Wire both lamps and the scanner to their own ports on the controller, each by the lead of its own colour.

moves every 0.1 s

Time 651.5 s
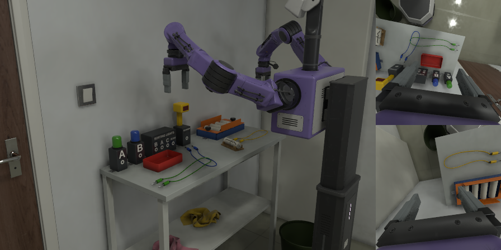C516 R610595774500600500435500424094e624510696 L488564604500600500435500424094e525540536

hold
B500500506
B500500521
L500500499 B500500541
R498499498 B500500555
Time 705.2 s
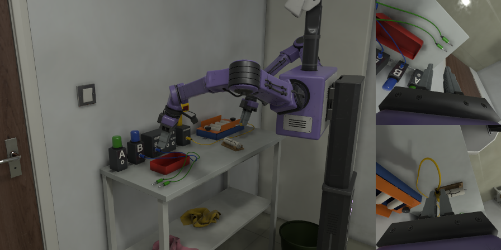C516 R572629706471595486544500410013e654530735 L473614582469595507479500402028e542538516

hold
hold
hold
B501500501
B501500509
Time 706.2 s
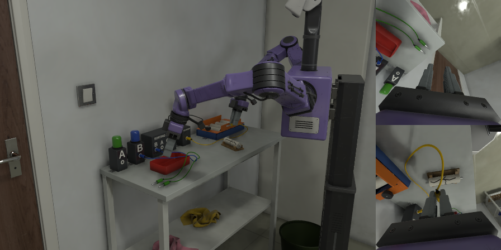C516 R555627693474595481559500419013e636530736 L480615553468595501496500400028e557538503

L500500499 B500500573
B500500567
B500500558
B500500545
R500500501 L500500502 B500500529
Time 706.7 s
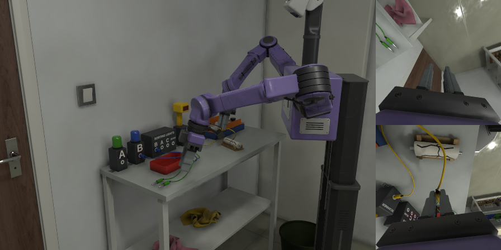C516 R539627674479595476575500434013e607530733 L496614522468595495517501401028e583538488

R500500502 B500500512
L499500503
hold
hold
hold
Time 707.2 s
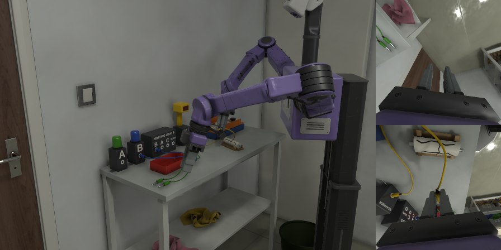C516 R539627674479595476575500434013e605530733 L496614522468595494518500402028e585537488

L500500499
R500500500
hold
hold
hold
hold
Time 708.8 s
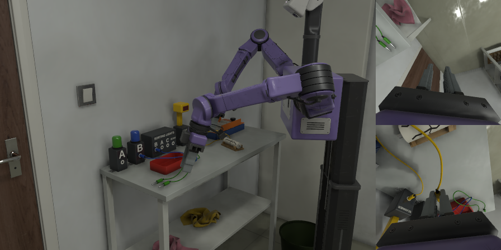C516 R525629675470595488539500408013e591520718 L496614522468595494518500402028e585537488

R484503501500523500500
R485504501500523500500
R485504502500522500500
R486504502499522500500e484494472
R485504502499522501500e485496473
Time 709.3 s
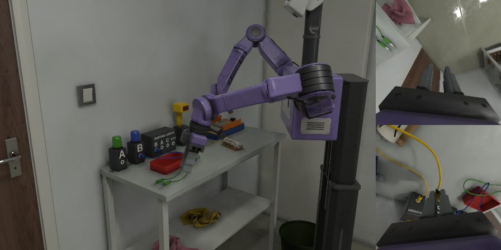C516 R518630675468595498506500400013e583515704 L496615521468595494518500402028e585537488

R486505502500522501500e485498472
R485506502500522500500
R484506501500522500500
R484507501500522500500
R484508501500522500500
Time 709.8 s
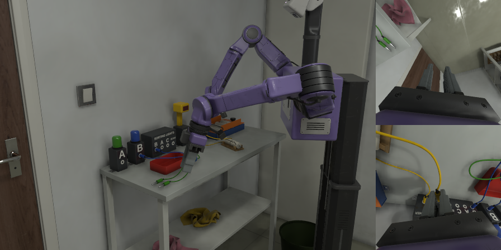C516 R512633676469595509472500404013e576515693 L496614522468595494518500402028e585538488

R484509502500522500500
R483510501500522500500
R483512501500521500500
R484512501500519501500e484515485
R487510501500515501500
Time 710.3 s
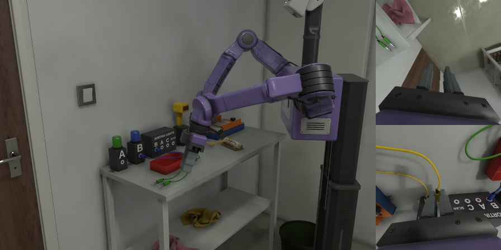C516 R504638676474595518442500418013e568520683 L496615522468595494518500402028e585538488

R490508501500511501500
R494504501500506500500
hold
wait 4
R501500500
hold
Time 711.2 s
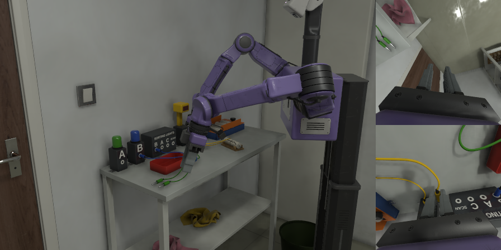C516 R502640677476595521435500424013e566523682 L496615522468595494518500402028e585538488

hold
hold
R494501495
R487502489
R478503482
R474503479
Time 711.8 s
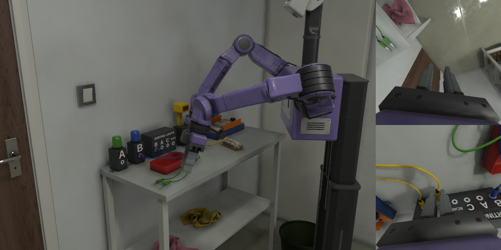C516 R498641674476595521435500424013e564525680 L496614522468595494518500402028e585538488

R475506481
R479508487
R486511494
R491512500
R495509503
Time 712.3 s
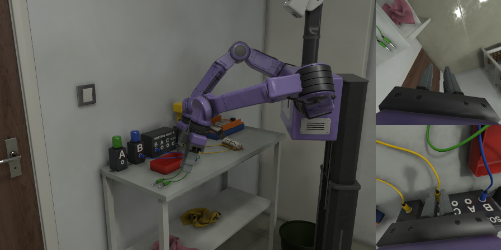C516 R490644668476595521435500424013e559533677 L496615522468595494518500402028e585538488

R496504504
R496501504
R495500505
R493500506
R491500508
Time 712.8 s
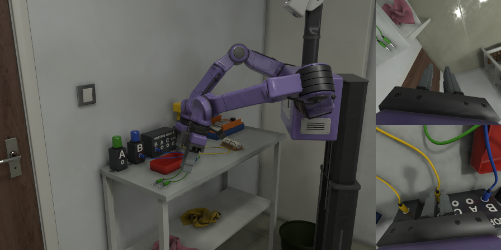C516 R487645670476595521435500424013e558535678 L496614521468595494518500402028e585538488

R489500510
R489500510
R488500511
R488500511e497508507
R487500512501500501500e497509508
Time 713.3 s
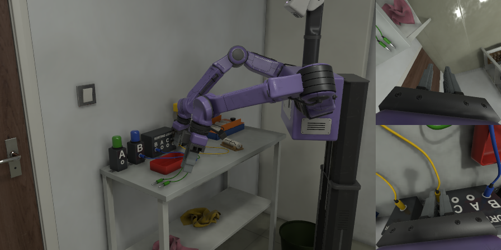C516 R485645672477595520435500424013e557538681 L497614521468595495518501402028e585538488

R485500514
R484501514
hold
hold
hold
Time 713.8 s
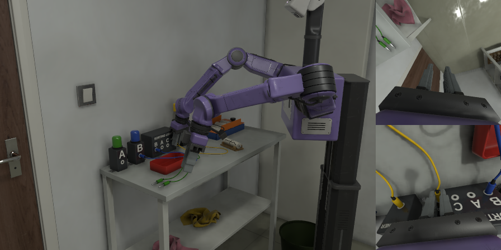C516 R483645674477595520435500424013e556540683 L497614521468595495518501402028e585538488

hold
hold
R497500504
R501500500
R502500499
hold
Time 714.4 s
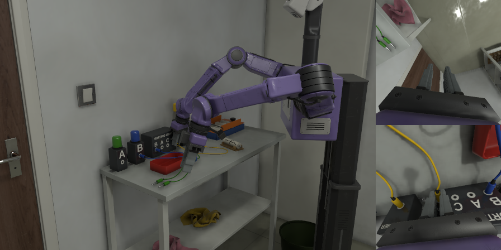C516 R483646674476595521435500424013e557539682 L496615522468595494518500402028e585538488

R502500499
hold
hold
R501499500
hold
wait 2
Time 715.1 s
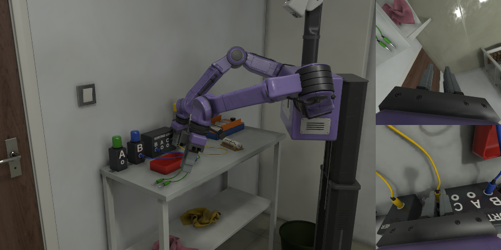C516 R483646674476595521435500424013e557539682 L496615522468595494518500402028e585538488

R501500500500500500515
hold
hold
R500499500
hold
hold
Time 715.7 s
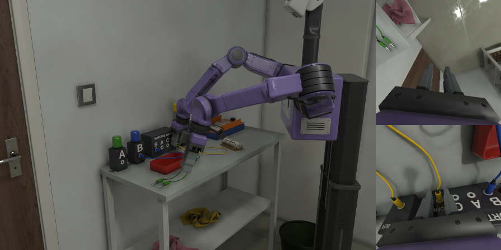C516 R483645674476595521435500424028e557539682 L496615522468595494518500402028e585538488

hold
R503493497
R507486494
R514476489
R520470483
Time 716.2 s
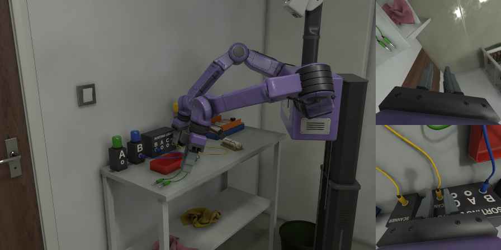C516 R485642672476595521435500424028e559535681 L496615522468595494518500402028e585537488

R529471475
R536476469e519467485
R538483468
R535487470
R527491477
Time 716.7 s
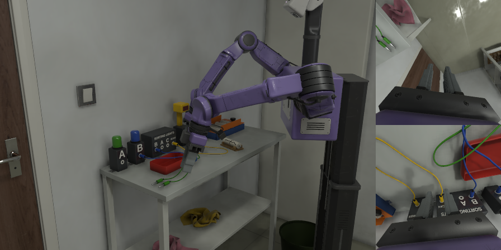C516 R499631660475594521435500424028e567521674 L496615521468595494518500402028e585537488

R519494484
R510497492
R504498497
hold
hold
hold
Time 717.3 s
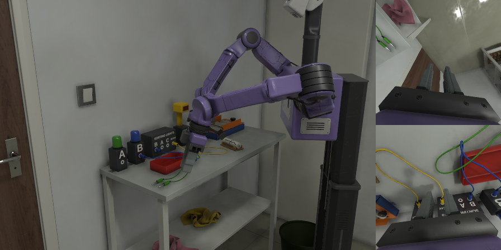C516 R504630656476595521435500424028e569517671 L496615522468595494518500402028e585537488

hold
B500500505
B500500515
B500500528
R500500498 L501500498 B500500540
B500500550
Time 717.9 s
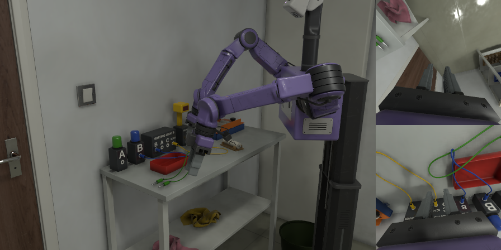C516 R501630647474595519440500420028e565517667 L502614513469595492525500403028e593537485

B500500559
L501500499 B500500566
B500500573
B500500578
R501500499 B500500582
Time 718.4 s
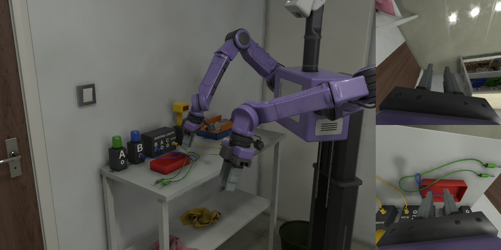C516 R496630614470595513461500408028e554517648 L530615484472595485547500412028e624538478

B500500584
L501499500 B500500584
L501499500 B500500582
B500500578
B500500574
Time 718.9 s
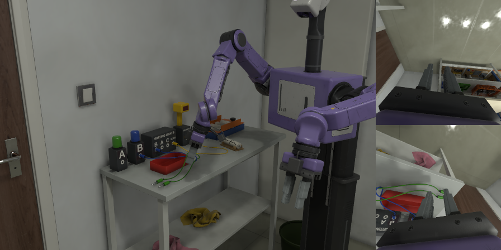C516 R501630573468595504489500401028e546518623 L571614458477595478571500429028e663538481

B500500567
L499500501 B500500560
B500500550
R499500501 B500500540
B500500529
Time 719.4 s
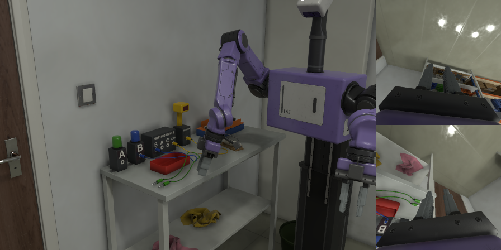C516 R511630547468595497509500400028e545518605 L603615449482595473583501445028e688538490

R499500502 L498499501 B500500518
R499500502
hold
hold
L499500500
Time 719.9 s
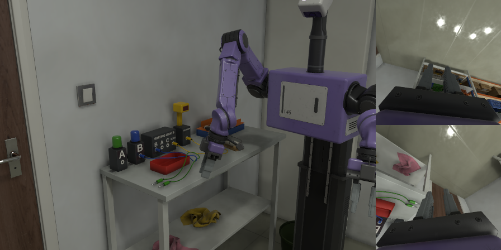C516 R512630544468595496513500401028e545517602 L607614448483595473585500448028e692537491

hold
hold
hold
R494500507500498500500
R486500514500494500500
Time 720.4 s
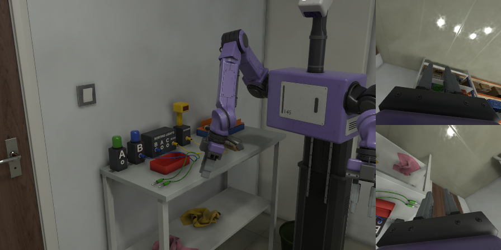C516 R512630544468595496513500401028e545517603 L607615448483595473585500448028e691537491

R475500525500489500500
R468499532500484500500
R464499536500480500500e469498543
R464500537500478500500e467502549
R465501535500478500500e467506552
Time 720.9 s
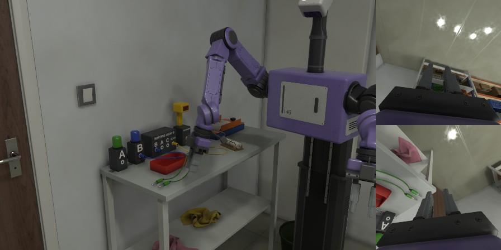C516 R499630557470595488536500407028e534516618 L607614448483595473585500448028e691537491

R467501534500478500500
R468500533500477500500
R468501533500477500500
R468504532500477500500
R469508531500478501500e478531554
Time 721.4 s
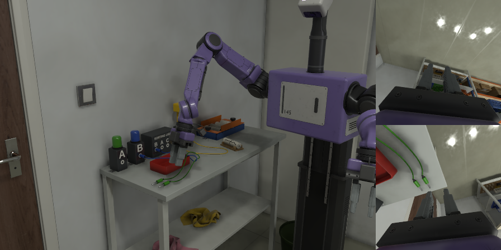C516 R484630572476595478566499425028e522523642 L607614448483595473585500448028e691537491

R469514532500479501500
R470519531500480501500
R476520526500485500500
R483517518500490500500
R491510510
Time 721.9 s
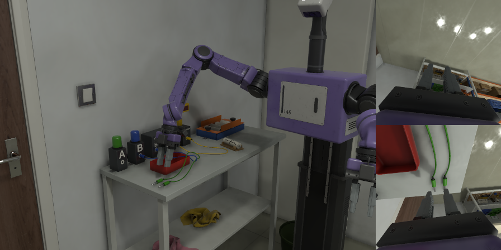C516 R473637584483595472583499445028e515537659 L607614448483595473585500448028e691537491

hold
hold
hold
hold
R498506498500502500500
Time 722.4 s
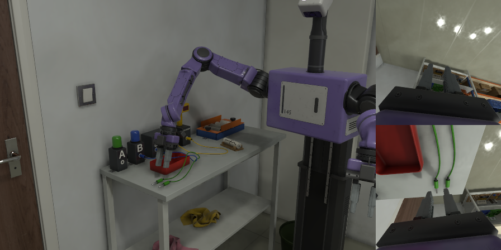C516 R472639585483595472584500446028e515538660 L607614448483595473585500448028e691537491

R496513497500505500500
R495521496501508500500
R494525496501509500500
R495526497500507500500e494508480
R497524498500504500500e494511486
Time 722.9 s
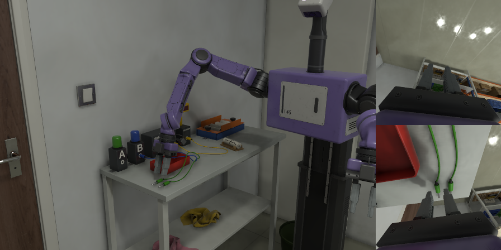C516 R470646583480595475579500439028e513539651 L607614448483595473585500448028e691537491

R499520500
R500516500
R500511500
hold
hold
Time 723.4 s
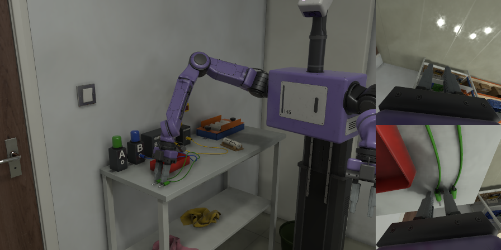C516 R469654583480595475578500437028e511543648 L607614448483595473585500448028e691537491

hold
R500499501500500500472
hold
hold
hold
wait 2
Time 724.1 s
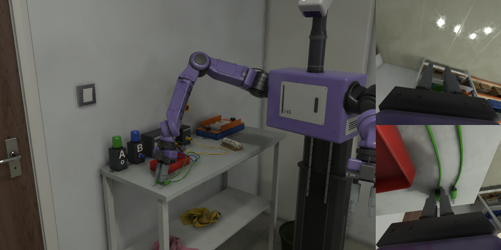C516 R469654583480595475578500437013e511543648 L607614448483595473585500448028e691537491

R500492500
R499483501500501500500
R498473503500505500500
R496470506500509500500
R495472508500515500500e509480504
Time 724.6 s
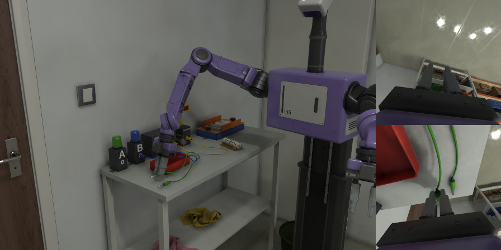C516 R468645584478595477573500432013e513538651 L607614448483595473585500448028e691537491

R493478509500519500500e509480498
R493483510500522500500e509481493
R492486511500522500500e509481489
R492489512500522500500e508484488
R492491512500522500500e507486487
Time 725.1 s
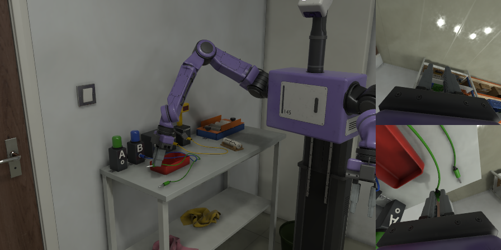C516 R465638589472595484548500412013e517530648 L607615448483595473585500448028e691537491

R492494512501522500500e506488485
R492496512501522500500e506490484
R492497512501522500500e505492484
R492498512500522500500e505493485
R492498513500522500500e504495486
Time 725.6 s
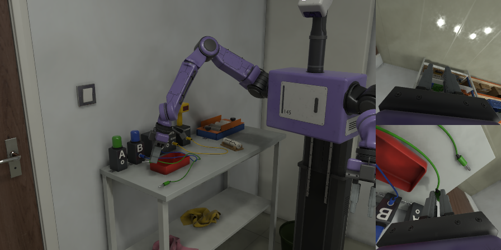C516 R462636594468595495516500401013e520526642 L607614448483595473585500448028e691537491

R492500514500522500500e503497487
R492501515500522501500e502498487
R491501515500522501500
R491502516500522500500
R490502516500522500500
